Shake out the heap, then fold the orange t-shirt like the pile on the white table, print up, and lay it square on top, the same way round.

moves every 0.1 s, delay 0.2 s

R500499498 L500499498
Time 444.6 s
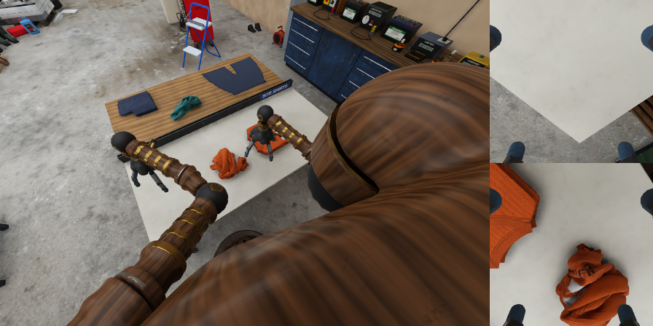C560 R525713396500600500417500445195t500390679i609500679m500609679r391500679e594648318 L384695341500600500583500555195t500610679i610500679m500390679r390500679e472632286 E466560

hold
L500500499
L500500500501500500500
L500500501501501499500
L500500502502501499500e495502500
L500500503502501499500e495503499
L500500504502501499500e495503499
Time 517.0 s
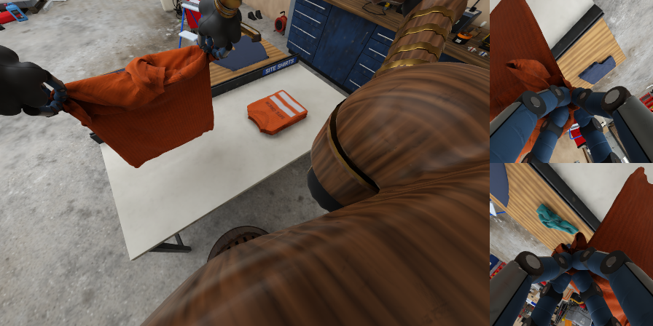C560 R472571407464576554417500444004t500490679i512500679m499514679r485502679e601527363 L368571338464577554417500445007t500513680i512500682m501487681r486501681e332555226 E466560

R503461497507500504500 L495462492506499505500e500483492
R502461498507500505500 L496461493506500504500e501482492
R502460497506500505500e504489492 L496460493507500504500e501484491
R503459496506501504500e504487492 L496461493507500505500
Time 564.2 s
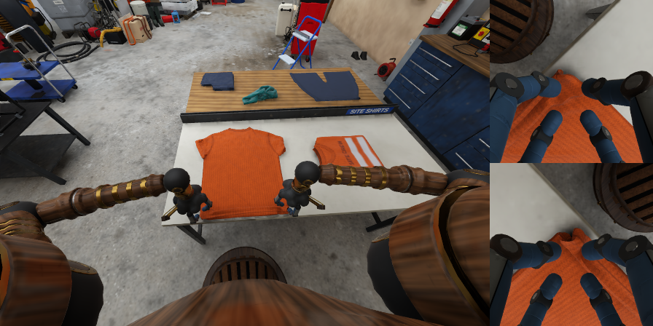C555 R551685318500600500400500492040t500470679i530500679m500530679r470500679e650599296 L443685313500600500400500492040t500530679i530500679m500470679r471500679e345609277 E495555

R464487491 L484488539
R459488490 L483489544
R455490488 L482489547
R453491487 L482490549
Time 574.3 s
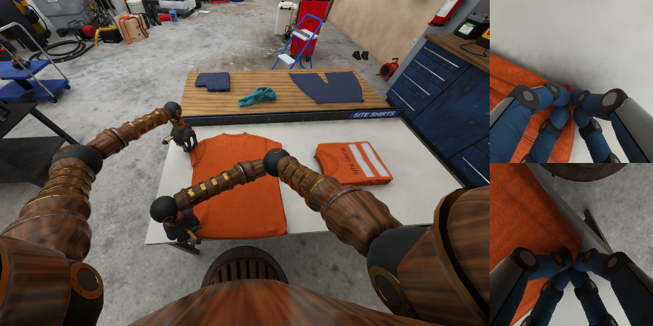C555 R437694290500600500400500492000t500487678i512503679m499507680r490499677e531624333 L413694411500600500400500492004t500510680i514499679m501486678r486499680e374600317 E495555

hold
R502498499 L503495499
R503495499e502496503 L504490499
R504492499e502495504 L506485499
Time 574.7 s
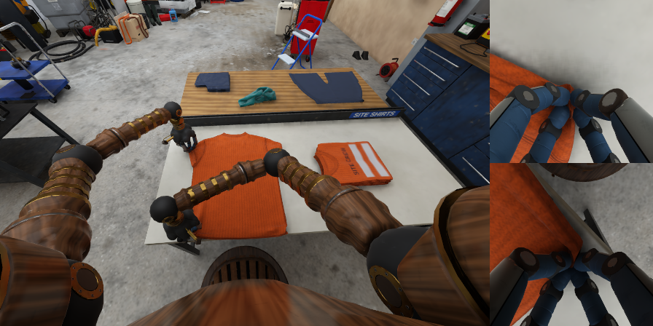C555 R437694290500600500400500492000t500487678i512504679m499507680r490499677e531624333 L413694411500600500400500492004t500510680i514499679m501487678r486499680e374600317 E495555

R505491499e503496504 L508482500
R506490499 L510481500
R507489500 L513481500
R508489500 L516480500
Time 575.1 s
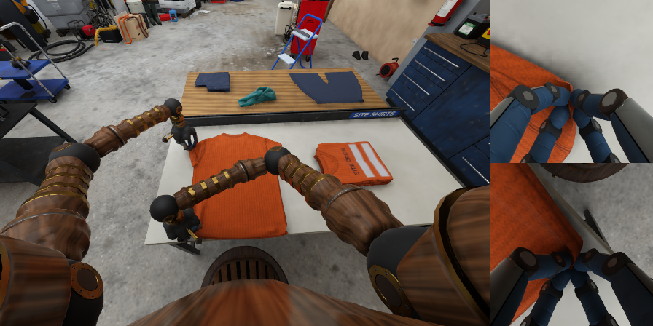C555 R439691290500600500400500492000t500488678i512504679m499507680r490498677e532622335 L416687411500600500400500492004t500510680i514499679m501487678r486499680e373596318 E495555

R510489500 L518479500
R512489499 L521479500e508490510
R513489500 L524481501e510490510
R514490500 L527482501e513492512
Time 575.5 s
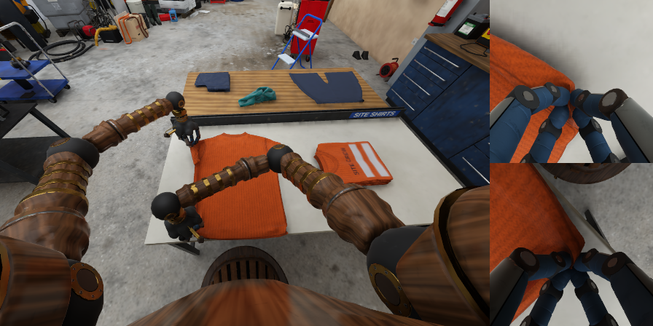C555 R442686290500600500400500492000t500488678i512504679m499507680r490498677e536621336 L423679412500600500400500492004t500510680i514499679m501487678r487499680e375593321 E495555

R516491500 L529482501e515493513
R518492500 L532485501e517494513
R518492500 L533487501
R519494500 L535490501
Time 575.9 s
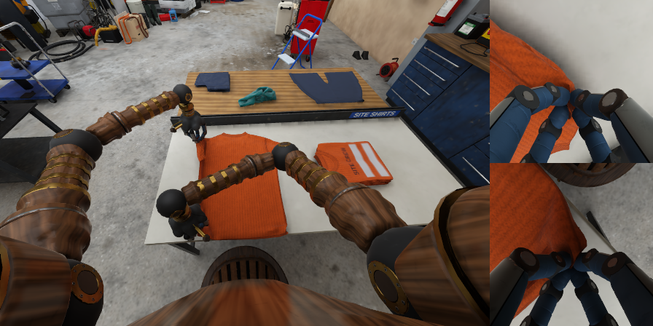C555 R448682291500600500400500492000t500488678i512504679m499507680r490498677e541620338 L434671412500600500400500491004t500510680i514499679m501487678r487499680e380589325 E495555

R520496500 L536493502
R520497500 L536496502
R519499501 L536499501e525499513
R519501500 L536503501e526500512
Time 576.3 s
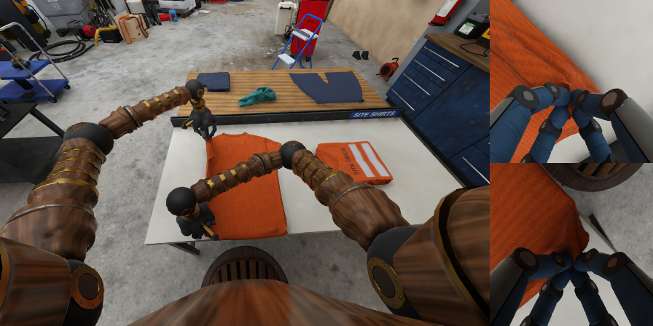C555 R455680291500600500400500492000t500488678i512504679m499507680r490498677e546620339 L447668413500600500400500492004t500510680i514499679m501487678r487499680e386588329 E495555

R518502500 L534505502e527503511
R517503500 L532508501e527506510
R516505500 L530510501e525505508
R515506500 L527512501
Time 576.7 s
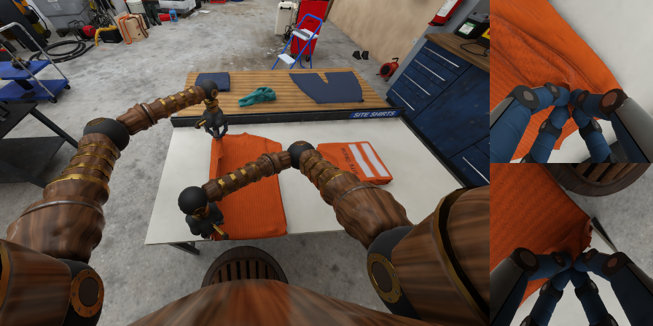C555 R464681291500600500400500492000t500488678i512504679m499507680r490498677e556621339 L464670414500600500400500492004t500510680i514499679m501487678r487499680e399589335 E495555

R514507500 L524514500
R512507499e514499500 L522515500
R510508499e513499500 L519516500
R508508500e511500500 L515516500
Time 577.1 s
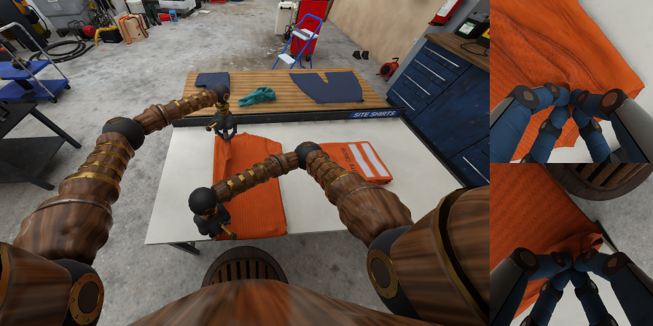C555 R470683292500600500400500492000t500488678i512504679m499507680r490498677e562621339 L475676415499600499400499492004t500510680i514499679m501487678r487499680e408592338 E495555

R507508499 L512516499
R505507500 L510514500
R504507499 L508513500
R503507499 L505513499
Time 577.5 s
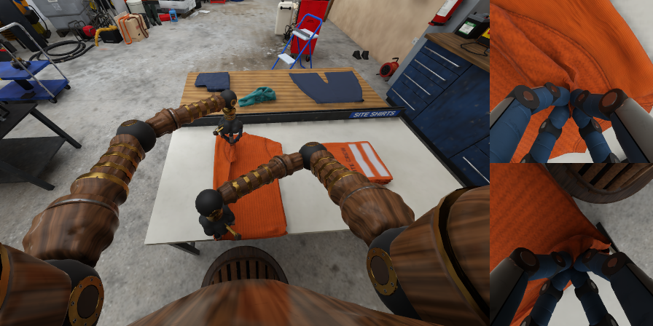C555 R473687292500600500400500492000t500488678i512504679m499507680r490498677e565622338 L481684415500600499400499492004t500510680i514499679m501487678r487499680e414596338 E495555

R502506499 L504511498
L503506499
R501501499
hold
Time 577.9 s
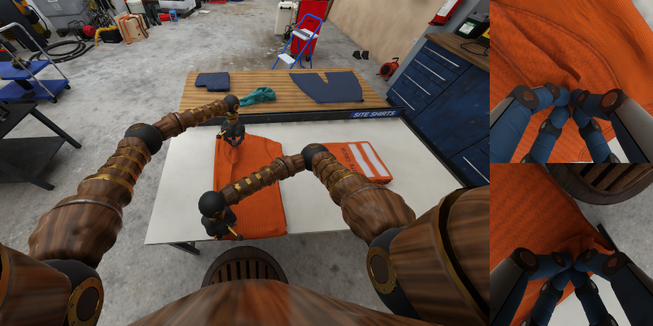C555 R474690292500600500400500492000t500487678i512504679m499507680r490498677e567623338 L484689415500600500400500492004t500510680i514499679m501487679r487499680e417598338 E495555

hold
hold
hold
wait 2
L501499500
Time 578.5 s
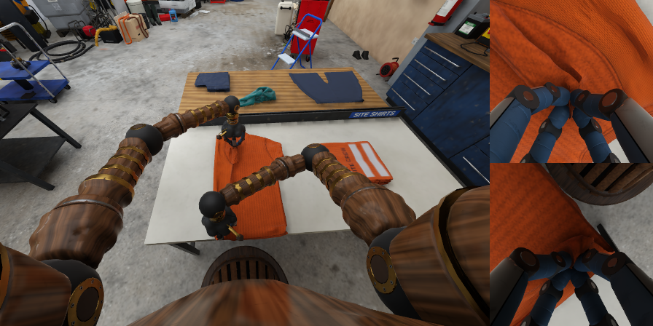C555 R474690292500600500400500492000t500487678i512504679m499507680r490498677e567623338 L484689416500600500400500492004t500510680i514499679m501487679r487499680e417598338 E495555

hold
L500499499
hold
hold
hold
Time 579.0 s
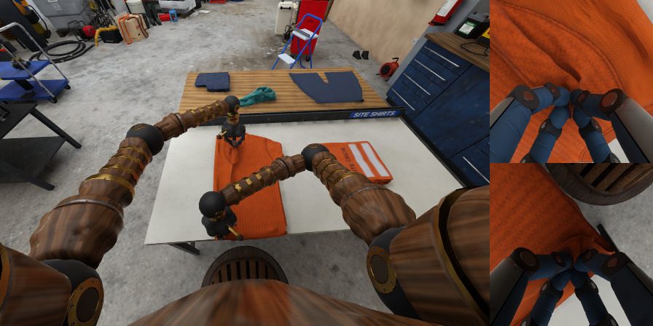C555 R474690292500600500400500492000t500487678i512504679m499507680r490498677e567623338 L484689416500600500400500492004t500510680i514499679m501487679r487499680e417598338 E495555

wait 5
R496501499 L498501499
R493502498 L496503498
R492503498 L495504498
R493502498 L496503499
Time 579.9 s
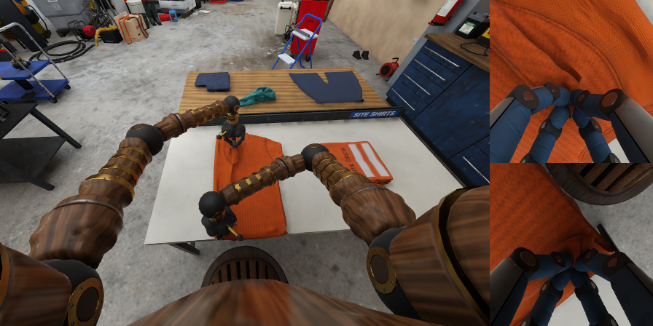C555 R473690292500600500400500492000t500487678i512504679m499507680r490498677e565623337 L483690416500600500400500492004t500510680i514499679m501486679r487499680e416599338 E495555

R495501499 L498502499
R497501499t500529479i457496465m501457462r537502469 L499501498t500469477i459501467m499541467r545501464
R499500499t500519486i469496477m501471477r526502480 Lt500480484i470501477m499529477r532501475
Rt500499496i496496493m501502496r501502495 Lt500502495i495501492m499505493r506501491
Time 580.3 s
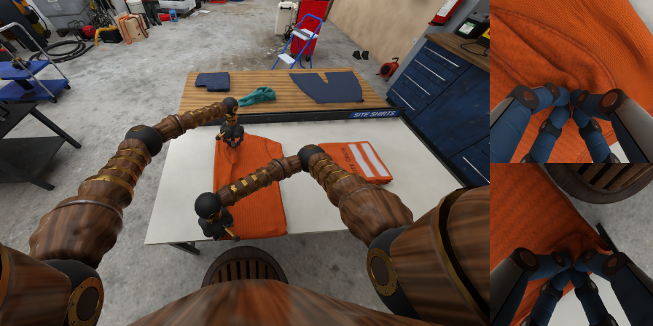C555 R471691292500600500400500492000t500487678i512504679m499507680r490498677e563624337 L482691416500600500400500492004t500510680i514499679m501486679r487499680e416599337 E495555

Rt500484500i515496499m501520499r482502501 Lt500517499i513501499m499486500r486501498
Rt500482502i519496501m501524500r479503504 Lt500519501i516500501m499482502r483500500
Rt500483502i520497502m501519501r479502504 Lt500517502i518499503m499481503r481500502
Rt500495501i509500502m500508501r492500502 Lt500506501i508500502m499492502r491500502
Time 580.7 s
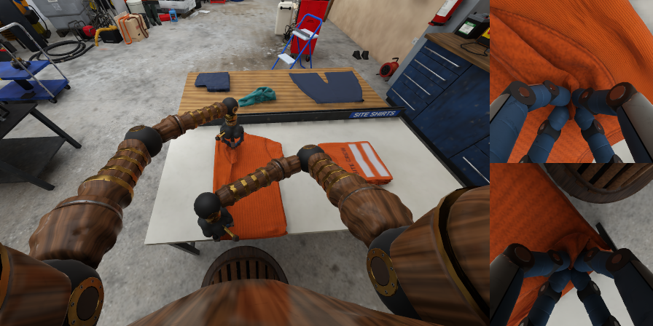C555 R470691292500600500400500492019t500478677i518501676m500517678r482499676e563624337 L482691416500600500400500492020t500521677i519500676m501481676r482500676e416599337 E495555

Ri502500500 Li502500501m500499500r498500501
Rt500502499m500498499r502500499 Lt500498500i499500500r501500500
Rt500507497i491500496m500490496r510500496 Lt500493497i491500496m500509496r509500496
Rt500511495i485500493m500484493r516500493 Lt500489495i485500493m500515493r515500493
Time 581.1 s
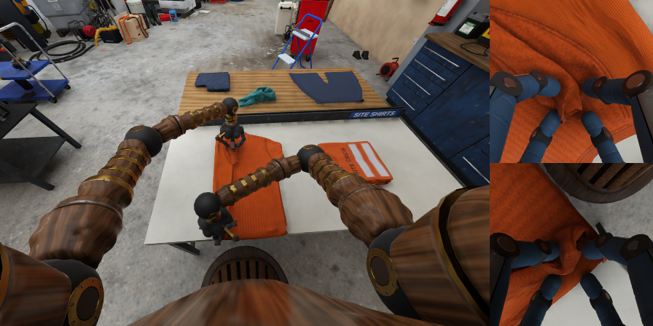C555 R470691292500600500400500492041t500469679i531500679m500530679r469500679e563624337 L482691416500600500400500492042t500531679i531500679m500469679r469500679e416599337 E495555

Ri486500494m500486494r514500494 Lt500501501i501500501m500499501r499500501
Rt500504498i493500497m500493497r507500497
Rt500499501i500500501m500501501r500500501
Rt500497502i505500503m500505503r496500503
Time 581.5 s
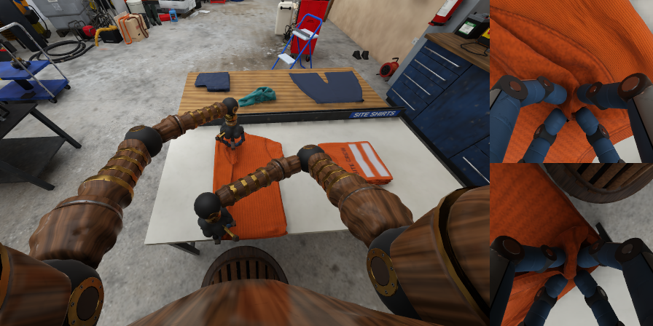C555 R470691292500600500400500492016t500479674i517500672m500515672r484500673e563624337 L482691415500600500400500492030t500526677i524500676m500476676r476500676e416599337 E495555

Rt500496503i506500504m500506504r494500504 L500499499t500501500
Ri505500503m500506503r495500503
Ri504500503r496500502
Rt500499501m500503502
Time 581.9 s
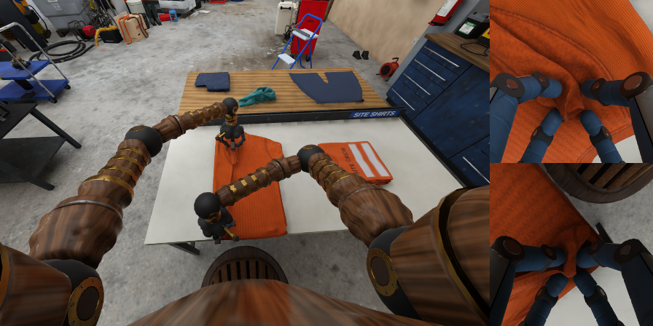C555 R470691292500600500400500492024t500476677i522500676m500519676r479500676e563624337 L482691416500600500400500492039t500530679i529500678m500471679r471500679e416599337 E495555

Rt500499501i502500501r498500501
Rr498500501
hold
Rm500501500
hold
Ri501500500
R500497499 L500497499
R500486499i501500501 L500486499
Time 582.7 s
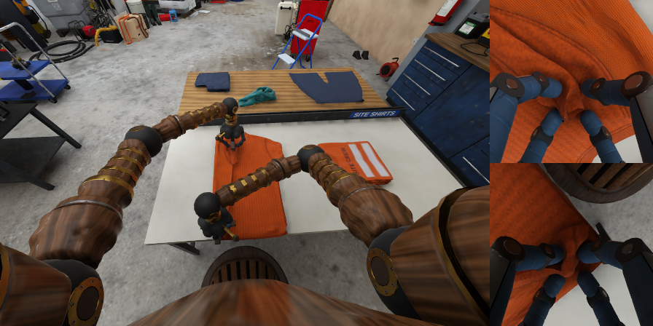C555 R470691292500600500400500492030t500474678i525500678m500524678r476500678e563624337 L482691416500600500400500492039t500530679i529500678m500471679r471500679e416599337 E495555

R500474499 L500473498e496486504
R501469499 L500468498e495483504
R500471499t500496501i503500500m500506501r495500501e497486508 L499471498e495486504
R500477499e495480512 L499476497
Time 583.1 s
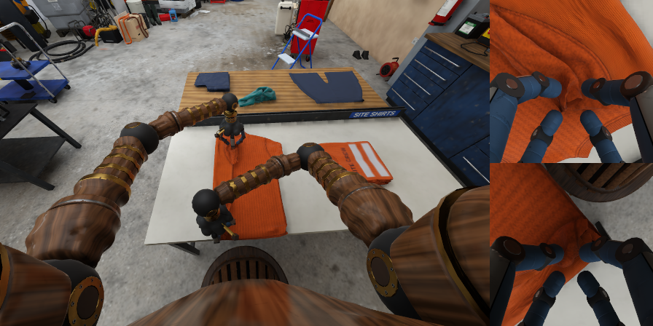C555 R471682292500600500400500492030t500474678i526500679m500524678r475500678e562621339 L482682415500600500400500492040t500530679i529500679m500471679r471500679e413595338 E495555

R501483499e495474515 L499481497
R503489501t500499500e501480511 L496487496
R506493503 L493491495
R511495506 L490492493
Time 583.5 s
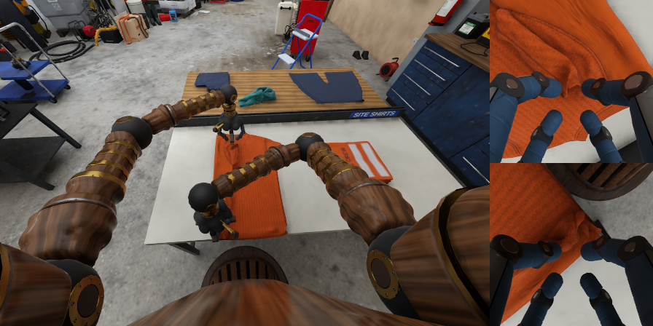C555 R471674292500600500400500492040t500470679i529500679m500530679r471500679e560612344 L481674414500600500400500492040t500530679i529500679m500471679r471500679e410590338 E495555

R516496509 L487493490
R520496512 L483494488
R524496515 L480494486
R528497518 L477494485
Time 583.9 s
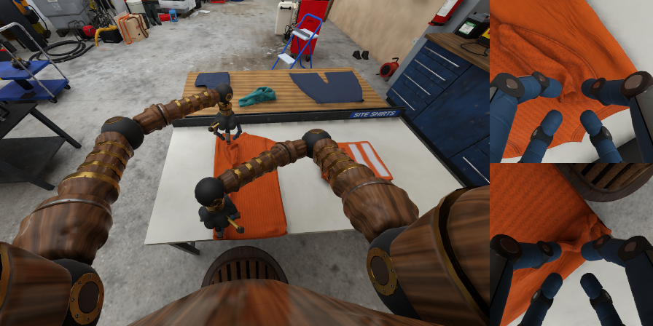C555 R476673295500600500400500492040t500470679i529500679m500530679r471500679e565611344 L476672411500600500400500492040t500530679i529500679m500471679r471500679e404590337 E495555

R531497520 L476495484
R533497521e546485495 L475495482e475500490
R534498523e548483493 L475495481e474498488
R535498524 L475495480e474498486
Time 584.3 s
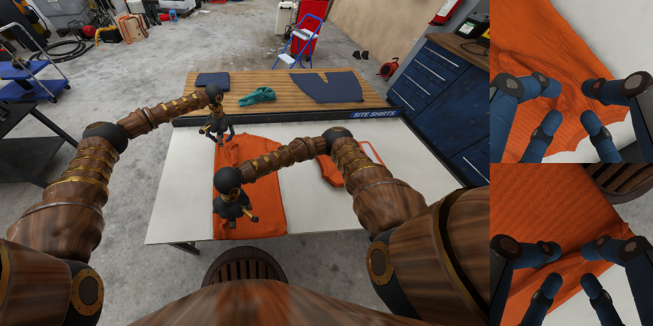C555 R490671305500600500400500492040t500470679i529500679m500530679r471500679e587605343 L464669404500600500400500492040t500530679i529500679m500471679r471500679e390591331 E495555

R535498525 L476496479
R535498526 L478497479
R535498526 L480498478
R533498526 L483498478
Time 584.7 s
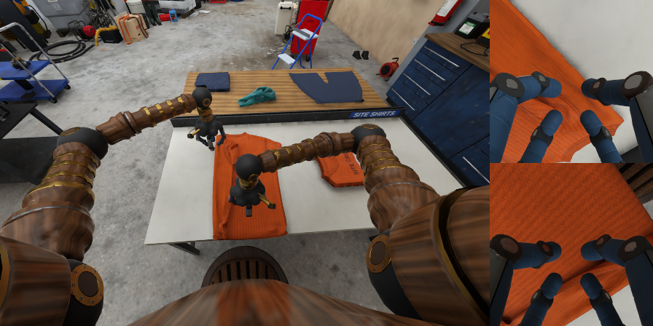C555 R506671317500600500400500492040t500470679i529500679m500530679r471500679e608599337 L453668395500600501400500492040t500530679i529500679m500471679r471500679e377590324 E495555

R531498526 L486497478
R528498524 L491498478
R526498523e526494483 L495499478e490500491
R524498523e522498483 L500499477e492500493
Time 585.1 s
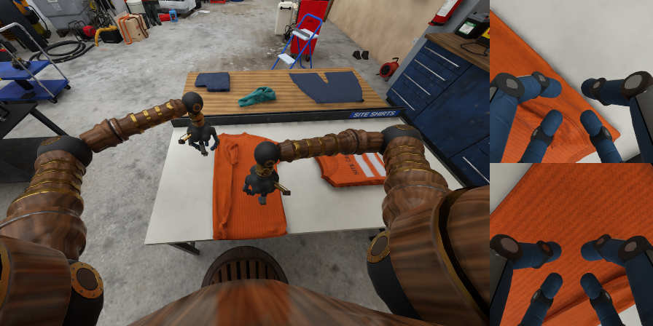C555 R520670328500600500400500492040t500470679i529500679m500530679r471500679e623593330 L447667386500600501400500491040t500530679i529500679m500471679r471500679e369592317 E495555

R523498523 L503499475e493502493
R523497523 L506500471e494505493
R523497524 L508499468e494505493
R523497525 L511499465e495506493
